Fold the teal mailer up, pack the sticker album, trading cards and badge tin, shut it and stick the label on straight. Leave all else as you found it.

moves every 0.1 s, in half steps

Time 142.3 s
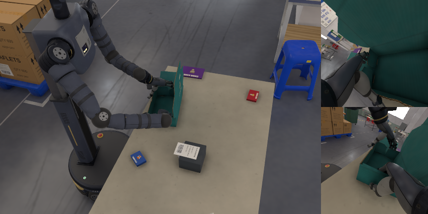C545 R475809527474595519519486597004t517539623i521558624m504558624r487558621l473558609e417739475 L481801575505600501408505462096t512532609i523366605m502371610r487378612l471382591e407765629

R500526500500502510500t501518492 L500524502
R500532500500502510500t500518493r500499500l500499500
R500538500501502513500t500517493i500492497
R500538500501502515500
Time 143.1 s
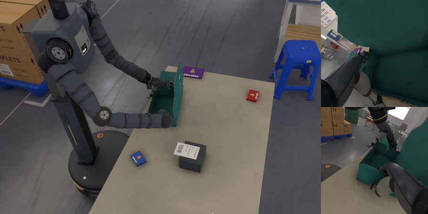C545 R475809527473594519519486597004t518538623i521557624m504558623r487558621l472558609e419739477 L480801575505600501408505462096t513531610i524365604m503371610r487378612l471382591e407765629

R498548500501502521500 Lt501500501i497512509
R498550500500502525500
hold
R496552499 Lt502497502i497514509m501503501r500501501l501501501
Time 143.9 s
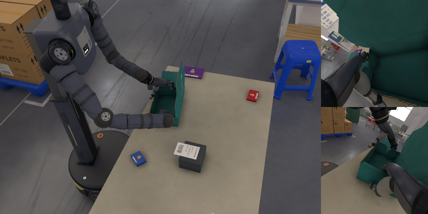C545 R478810527476595519517485597004t519540622i521559625m504559624r487559621l473559609e418739476 L483801575507600502407507463096t513529613i521368606m503374611r487374609l470378588e407765630

Lt502500500r500505504
L495510505t501500500r500504503
R500510498 Lt500499501i498509506r500497498l499496496
Rt500517493 Lt500505497i498505503r500495496
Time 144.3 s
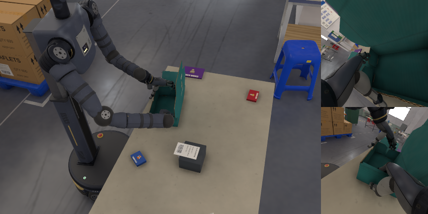C545 R478809527475595519518485597004t518540622i521559625m504559624r487558621l472559609e419739477 L482801575507600501408507463096t515528613i522369607m504374611r487379612l471383592e407765629

R494510499500504502500t502528486i499485494m500494498r501496499 L498512502t500504497i499506504r500495496
R490508500497506495500t502530484i499483493m500493497 Li498508505
Rt503530484i499482493m501492497l501497499 Li498509506m501500501
Rt502530484r500495498 Li498511506
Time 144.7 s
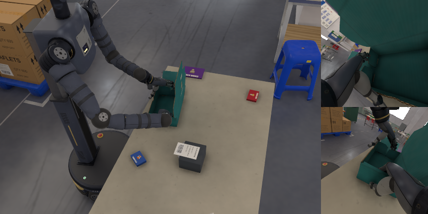C545 R477810527478596518519486597003t519541622i522559625m504559624r488558622l472559609e416740475 L482801575506600501408506462096t515532610i522369607m503373611r487373608l470378588e407765629

Ri498481492 Li498512507
R502502500500500500500 L502502500500500500500i498513507
Li498513507
Lt500501500i499510506
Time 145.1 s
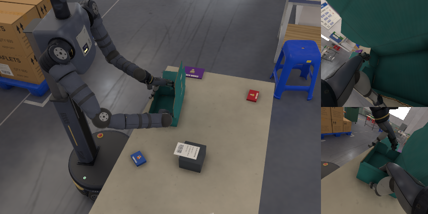C545 R477809527477596518518486597003t519541622i523559625m505558624r487558621l473558609e416740475 L483800575508600502408509462096t515532610i521374610m504373612r487373608l470378588e407765629

hold
Lt501500500
R500500498498502498500 L498508500499500506500
R501500496498500491500 L497512497500500508500
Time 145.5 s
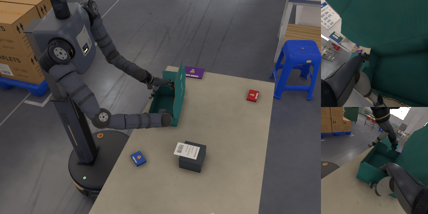C545 R477809527478596518518486597003t519541622i523559625m505559624r487558621l473558609e416740475 L483800575508600502408508462096t515533609i520375611m504373612r487373608l470378588e407765629

R497498495497500485500 L497514495
R493498496496502483500 Li501508505
R490496498496504483500 Li502508505m500501500
R494496499498504483500 L500508500t500500501i501500500m500501499
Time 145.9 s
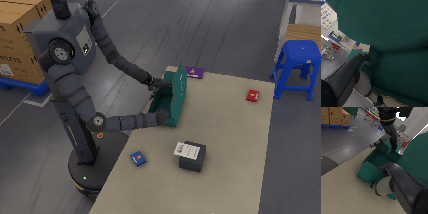C545 R476809527490598515518487598003t520541622i523559625m505558624r487557621l473557609e411740470 L483802575506600502408506462096t515533610i521382615m504374612r487373608l470378587e407765628

R496498501498502481500 Li501494496
R498498502496500481500 Li500493496
R498498500498500483500 Li500495497
R500500500 Li499496498m500501501
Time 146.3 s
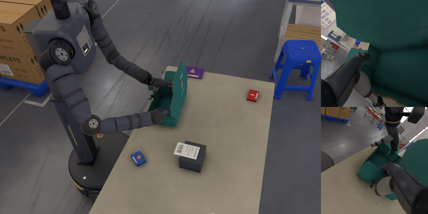C545 R476808527502599514517486598003t520541622i523559625m505558625r487557621l473557609e406740466 L482801575505600502408505462096t515533611i522376612m504373610r487373608l470378587e407765628

hold
Ri497480491m500492495r501496499l501500500 Li499496498m501502502
hold
Li499497497m501503502
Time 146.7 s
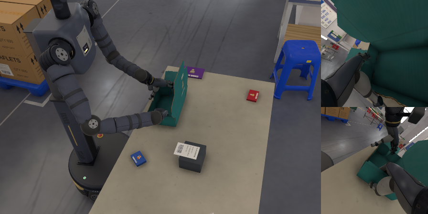C545 R476808527502599514517486598003t520541622i523559625m505558624r488557622l473557609e405740466 L482802575505600502407505462096t515533610i522375611m503372611r487373608l470378587e407765628

hold
Li499497497m501504502
hold
Li498497498m502504502
hold
R498500500 L498500502i498496498m502504502
R496498499
R496500499 Lm502505502
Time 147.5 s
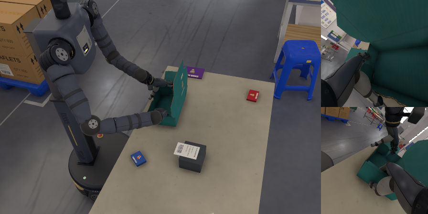C545 R475808527502599514516486598003t520541622i523559625m505558624r488557622l474557609e405740466 L482801575505600502407505463096t515533611i522375611m503372611r487373608l470378587e407765629

R498500500
Li497496498
hold
R500502500501500506500t499526486i497482492m500493496l499500500
R502504498503500521500t499523488i497484493m500494497 Lm502506502
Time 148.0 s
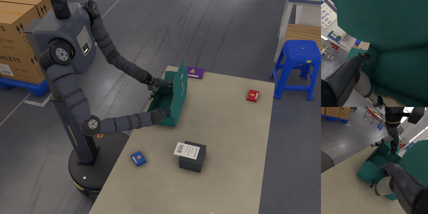C545 R475808527502599514517486598003t520541622i523559625m505558624r488557621l474557609e406740466 L482801575505600502407506463096t515533611i522375611m503372611r487373608l470378587e407765629

R504504499505500532500t499521490
R504506501506500536500t499520491i498486494m500495498 Li496495496
R504508501503500530500t499519492i499487495r501497499 Lm503505503
R500510500502500519500t499519492i499488495m500496498l501499500
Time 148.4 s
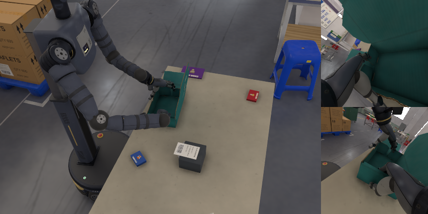C545 R475809527479596518519486597003t519540623i520559625m504558624r488557621l472558609e414740473 L482802575505600502407505463096t515533610i522375612m503374611r487373608l470378587e407765629

R498514500502500511500t500518492i500488496r500498499l500499500 Lt501500499
R498520500500502508500 Li496494495m503505502
R496526499500502510500
R496532499499502512500t499517493i500490496m500497499
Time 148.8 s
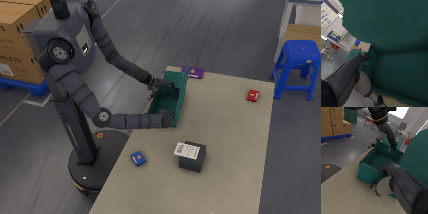C545 R475810527473594519520486597004t519540623i521559625m504558623r488557621l473557609e417740476 L482801575505600502407505463096t515533609i522375611m504373612r487373608l470378587e407765629

R496534499 Li495495496m503506502
R496534499500502510500 Lt499500501
hold
R494534499501502513500
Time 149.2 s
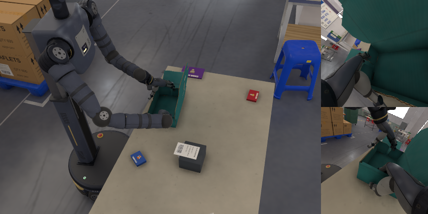C545 R475810527473594519520487597004t519540623i521559625m504558623r488557621l472557609e418740477 L481801575505600502407505463096t515533610i522374610m504373612r487373608l470378587e407765629

Li494495497
hold
hold
L502500500500500502500t501503496i493491492m503502498r500496496l499497496
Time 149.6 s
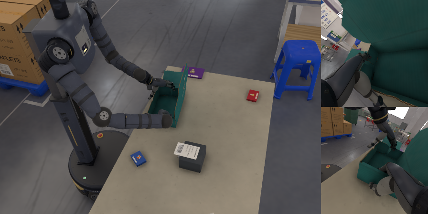C545 R475810527473594519520486597004t519540622i521559625m504558623r488557621l472557609e418740477 L481801575505600502407505463096t515533611i522374611m504373612r487373608l470378587e407765629

L496494501499500504500i493490490m503501497
L495484503t500503496i493491490m503501497l499497496
L495474503i493493492
L495456503
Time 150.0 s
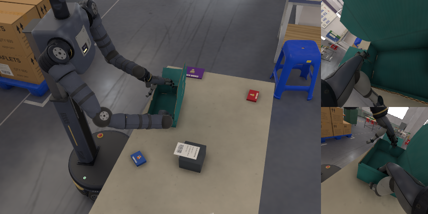C545 R475810527472594520520486597004t519539623i521558624m504558624r488558621l472557609e417740477 L479797575503600501407503464096t515536606i522369605m504367606r487369604l470377586e407765629

L497444503i492495495m503506502
R494532501r500499500 L500460502m503508503
hold
Rr500501501 Li491495495m504509504
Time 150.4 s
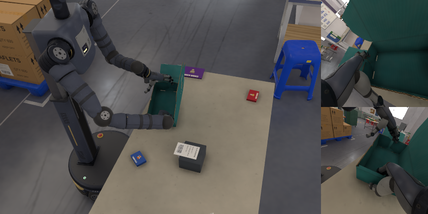C545 R475810527470593521520485597004t519538623i521557624m504558623r488558620l473557609e418740478 L478790575503600501407503464096t515536606i523370606m503367605r487369604l470376585e407765629

Lm504509505
L506494501500500500500t500496504i495501502m503506504r500504504l502505505
L506476501500512498500t500489509i498511510m501503502r500512510l502511511
L506456501501526494500t500488510i498511510l502512511e518494531
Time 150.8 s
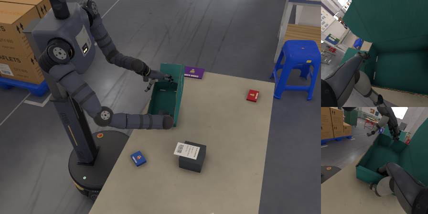C545 R475810527470593521520485597004t519538623i521557624m504558623r488558619l473557609e418740478 L478786575503600501404504471096t515530612i521376612m504370608r487376611l472385595e408765630

Rr500502502 L506444501499534494500t500491507i499512509r500512509l500512510e522492540
L507446504499536496500t500494504i501513508m500499500r500512508l500509506e522490540
L508450510499536496500t500496502i501513507r500512507
L512456519501536496500t500496502i500511506r500506503
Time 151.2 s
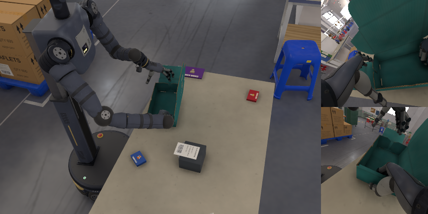C545 R475810527470593519520486597004t519538623i521557624m504558623r488557619l472557609e419740478 L479774577508600500400508498096t515521618i521392622m504369608r487391620l472397603e412762639

L513464532499536496500t500496502i500503502r500505502
L515472542498536498500t500494504i500502502r500503501
L515482549498536498500t500492504
L519490552499536496500t500495503m500504503r500494497l500493496
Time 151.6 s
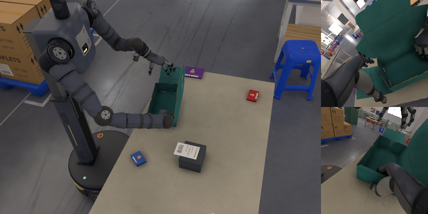C545 R475810527470593519520487597004t519538623i521557624m504558623r488557619l472557609e419740478 L481769585510599497403510522096t515516622i521394624m504369608r487394621l472397603e414758654

L518498554497536495500t500488502i500509502m500509506r500497499l500497498
L517500553497536497500t500497501i500499500m500507506r500502501l500501501
L517502553497538497500m500511509r500504502
L518504554497538497500m500510509r500504501
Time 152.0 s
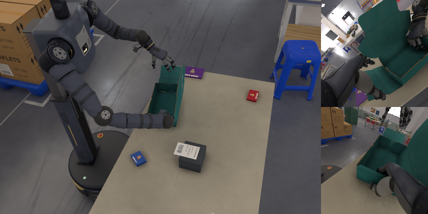C545 R475810527470593519520487597004t519538623i521557624m504558623r488558619l472557609e419740478 L484768598512599492415515551096t515510623i521398626m504380617r488394621l472397603e412748674

L518504555497536497500m500512508
L518502554496536499500m500513507
L517504553496536499500t500492502i500504501m500502499
L518504554495536497500t501477504i499511503m500503499
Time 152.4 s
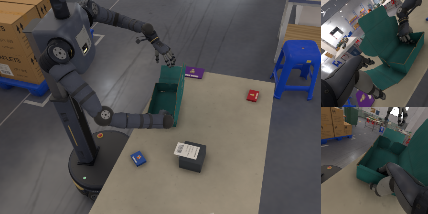C545 R475810527470593519520487597004t519538623i521557624m504558623r488557619l472557609e419740478 L487768610511598486432518571096t515507624i521401626m504391623r488395621l472397603e410734689

L518504555495536497500t500499501i500499500m500503502
L518504555496536499500t500508498i500492498
L518504554496536499500
L519506552494536499500t500507498
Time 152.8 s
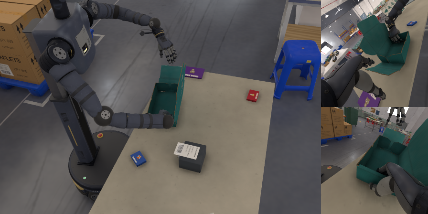C545 R475810527470593519520487597004t519538623i521557624m504558623r488557619l472557609e419740478 L490768622509598480454522586096t515509624i521396625m504395626r488395621l472397603e411724696

L519510552494538499500m500501500
L517516549494538499500
L516524547494538499500
L515532540496538499500
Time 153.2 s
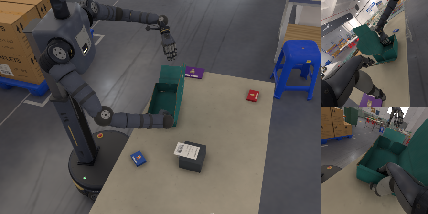C545 R475810527470593519520487597004t519538623i521557624m504558623r488557619l472557609e419740478 L492772633504596473480527594096t515511623i521395625m504395626r488395621l472397603e414727693

L514544528496538499500
L509554514496536501500
L507558506496536501500
L506558501496536501500
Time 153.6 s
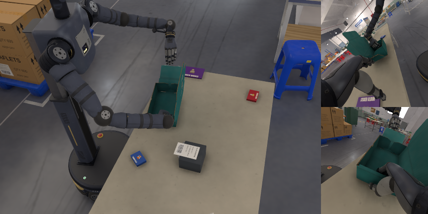C545 R475810527470593519520487597004t519538623i521557624m504558623r488558619l472557609e419740478 L493781636497595470503530595096t515511623i521395625m504395626r488395621l472397603e423732684

L504562493498528502500
L501564486500516500500t500493501i500502501m500503500r500505500l500503502
L499562477500508500500t500485501i500510501m500511500r500513500l500509505
L499554469498502502500m500511500r500513500
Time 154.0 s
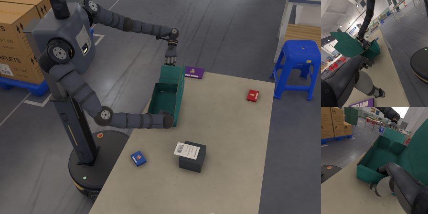C545 R475810527470593519520487597004t519538623i521557624m504558623r488558619l472557609e419740478 L492794633492595469517532593090t515504625i521399626m504399626r488401621l472400605e430736675

L495528450493500503500t500496500i500511500m500511500r500506500l500508504e500514484
L492500435489500502500t500498500i500502500m500504500r500504500l500502501
L492486428487500501500i500504500m500504500l500503501
L491484424485498503500t500495500i500501500m500500499r500505500l500503501
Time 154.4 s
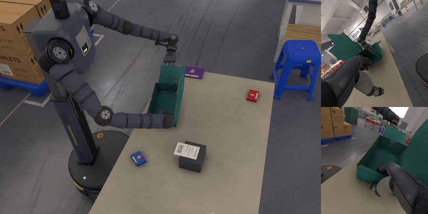C545 R475810527470593519520486597004t519538623i521557624m504558623r488558619l472557609e419740478 L490795618491592461516540590073t515497625i521409626m504410626r488410621l472408608e429740671

L491486424483498504500t500485500i500507501m500503500r500503500
L492486426483500504500t501471497i500513500m500506499r500503500l500503501
L492486426480500506500t502464493i500519499m500511499r500503500l500503501
L493486431478500505500t502471492i500519497m500512498
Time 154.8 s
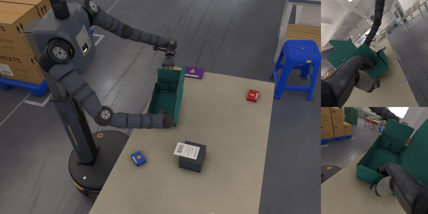C545 R475810527470593519520486597004t519538623i521557624m504558623r488558619l472557609e419740478 L486791602488585448514553583028t516465621i521425626m504419624r488414621l472412609e427745667

L498492456t499520502i500494500m500499501l500501500
L502500484l500499499
Li500487501m499491502l500500499
L504504499m499493501l500501500
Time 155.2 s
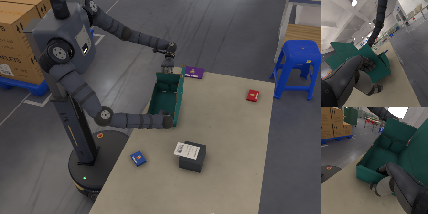C545 R475810527470593520520486597004t519538623i521557624m504558623r488558619l472557609e419740478 L486790598488583445514556582056t515487625i521416626m504417625r488415621l472412609e427747664

hold
hold
L507504497
L509504496
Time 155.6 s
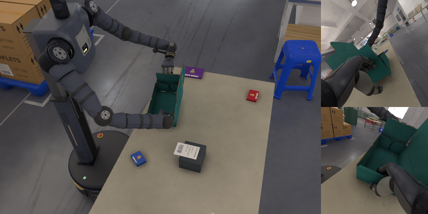C545 R475810527470593520520486597004t519538623i521557624m504558623r488558619l472557609e419740478 L486790598488583445514556581061t515490625i521416626m504414626r488415621l472413609e427747664

hold
Lm500499500
L505504497m500500499
hold
L505504497502500500500
L508502494515500497500
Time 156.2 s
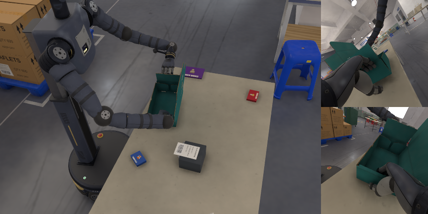C545 R475810527470593520520486597004t519538623i521557624m504558623r488558619l472557609e419740478 L486791598488583445514556582061t515491625i521416626m504415625r488415621l472413609e427747664

L509500490528502494500
L509498488534502494500m501500500e514478520
L507500487532502495500t500496500i500503500m500504500r500504500l500504500
L503508480508500500500i500504500r500505500
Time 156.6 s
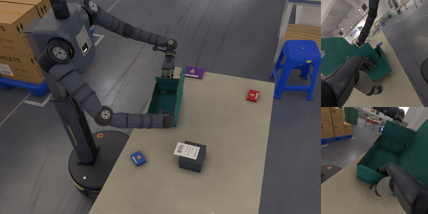C545 R475810527470593519520487597004t519538623i521557624m504558623r488557619l472557609e419740478 L487790596492594466518535592057t515489625i521417626m504418625r488417621l472416609e430743667

L498518471483500504500t500496500m500505501r500505500l500504500
L496524464470500507500t500497500m500499501
L494528455465500508500t501487498i500505499m500499500
L493530449465500508500t500499500i500496500m499492502
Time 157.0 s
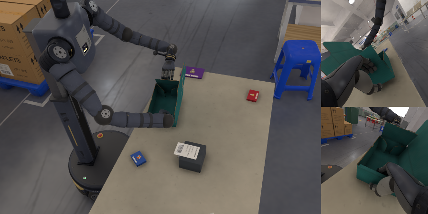C545 R475810527470594518520488597004t519538623i521557624m504557623r488557619l472557609e419740478 L487792592489582444514557581036t515481624i521429624m505431622r488424621l472418609e428747661

R493530496 L491534440470502507500t500499500i500495501m499492502r500500501l500502500
L490538438i500491502m499489504r499497501
Rr499503502 L489538440506504501500i501489502m499487504r499496502
Ri499495498 L489538448523504499500i501485502m499484504r499494502
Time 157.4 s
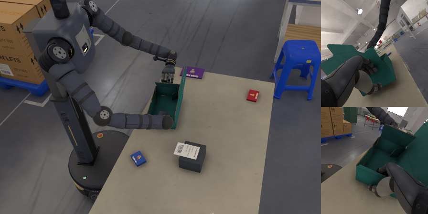C545 R475810525470594518521488597006t519533624i521553623m504555623r489554618l472557609e418740477 L486795588488576436513566574034t515483624i520434624m505434622r488428620l472420609e429750655

L488538452535504498500i501483503m499482505r499492502
R497528522 L488540452542504495500i501481502m499479505r499491502
L489538450542504495500i501479502m499477505r499489502
L489536450540506495500i501477501m499475505r499488502
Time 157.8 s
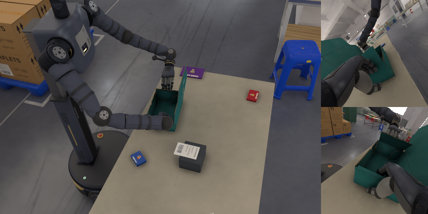C545 R475811523470594517522489597015t519523626i520549621m504555623r488554618l472557609e418740476 L486798586492589455515546588035t515483624i521432624m504433623r488428621l472420609e429749658

Rt499535489 L486548456544506496500t500495500i500491502m499490505r500499501l501504500e518492492
L485560458546506498500t500494500i500498501m500497503r500502501e522492486
R510508494502500500500 L511508496495500503500t500498500i500492501m500491504r500497500l500502500e497504497
Lt500501500i500486502m499486505r500492501
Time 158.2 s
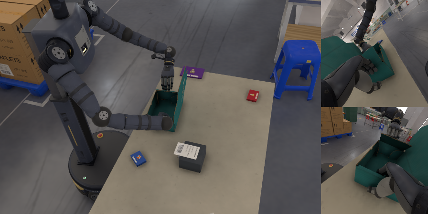C545 R474810522469594516521490597012t518526626i520549621m504555623r488558620l472557609e418739476 L487797586496594465517535592030t515478624i521433625m504434623r488430622l473424609e430746660

Rr500501501 Li500487501m500485504
Rt499528490r500502501 Li500488501m500487503r500499500
R501508513 Li501488501r500501500
Lm500488502
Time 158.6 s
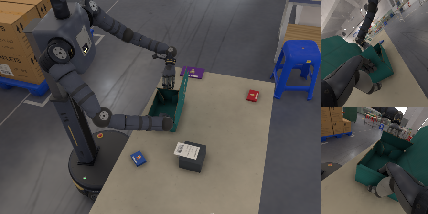C545 R475810521470594516522490597009t519529625i520550621m504555623r488559619l472557609e417739475 L488797587495592462516538591038t515480624i521428625m504428625r488424622l472423609e430747660

Li501489501
R501510513 L495508493t500503500i501486501m499485502r500498500l500498500
R501514513 L500504502i501485500m499484502
R501516513 L504498511t500507500i501481499m500481501r500494500l500494500
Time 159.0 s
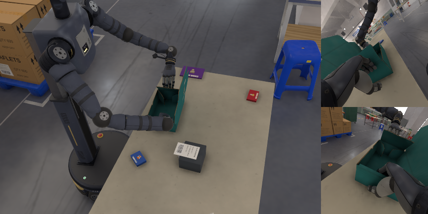C545 R475811521470594516521490597009t519529625i520550621m504555623r488559619l472557609e418739475 L489797589495593463516537591047t515483624i521421626m504421626r488423622l472421609e430746660

R502518511r499503502 L508492520500504502500t500514500i501475497m500474498r500487500l501489500
R500520510 L514492528497506503500t500512500i501477497m500476497
Rr499503502 L521492536495508505500i500482497m501482497
L524492538493510505500i500489498l500497499
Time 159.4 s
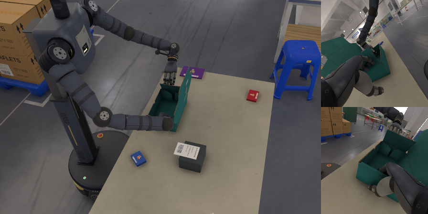C545 R476811522471594518521488597006t519533625i520553622m504555623r488561619l472557609e418739476 L491795594492592462518539590082t515495624i522399623m504397624r488411622l473411609e432744661

L526492541493512505500i500499500m500508501
R495518503r500503502 L520494531493510503500i500505501m500514502
L511498515i500508502m500514502
Li500509502
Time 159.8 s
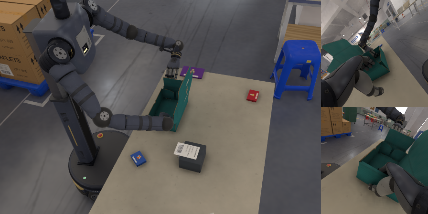C545 R476811522472594518521488597005t519534624i520554623m504555623r488562619l472557609e418739476 L494793600488590458523544587077t515496624i521401624m504407625r488411622l472408608e437742659

L504502501i500508501
Li500507501
Li500505500m500501500
Li500502500
R497516503
